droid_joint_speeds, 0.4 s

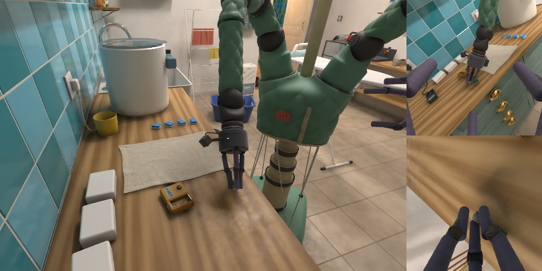R joints 4 35 42 73 136 12 36, 694 -89 45, 63 35 -69, 12 -92 -36, 17. L joints 26 23 19 96 62 79 36, 515 164 274, 19 -97 -13, -98 -19 0, 102. Torso joints 287. Camera 1120 18 452, -77 -38 -51, -45 89 2

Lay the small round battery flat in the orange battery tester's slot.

[-0.11, -0.54, 1.19, -1.22, 0.50, -0.67, -0.01, 0.86, 0.00, 0.00, 0.00, 0.00, 0.00, 0.00, 0.00, 0.00, 0.000]
